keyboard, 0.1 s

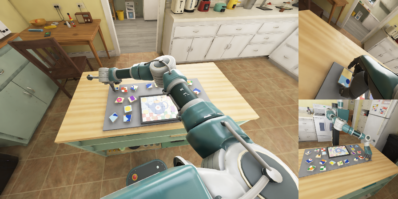R -252 549 516, -2 100 1, -3 -1 100, 40, tips 15 9 124, 16 85 125, 6 43 74, -10 40 66, -21 39 60. Base. Camera 580, 0 81 58, 100 0 0

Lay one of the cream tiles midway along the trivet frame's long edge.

> f2
